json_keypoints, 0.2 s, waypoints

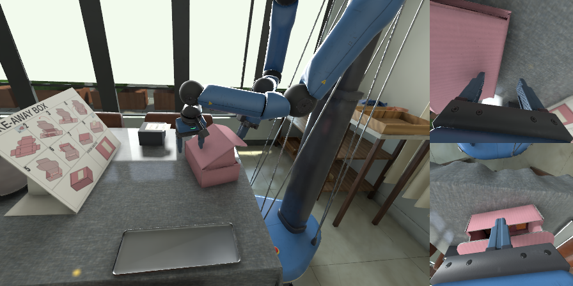R 302 -14 116, 34 3 -94, -10 99 0, 0. L 508 7 115, -3 -25 -97, 99 10 -5, 70. Base. Camera 626 643 489, -28 -83 -48, -96 28 7
{"right": {"points": [261.4, -17.9, 228.5, 302.9, -24.3, 115.7, 300.9, -4.4, 115.6]}, "left": {"points": [511.3, 36.3, 231.6, 553.0, 11.1, 113.0, 463.4, 2.2, 117.7]}, "base": [0.0, 0.0, 0.000]}

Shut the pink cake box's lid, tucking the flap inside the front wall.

{"right": {"points": [296.8, -15.2, 242.9, 317.3, -23.2, 124.5, 315.3, -3.2, 124.5]}, "left": {"points": [510.3, 36.3, 232.4, 552.9, 11.4, 114.0, 463.2, 3.3, 117.8]}, "base": [-0.2, -0.2, 0.000]}
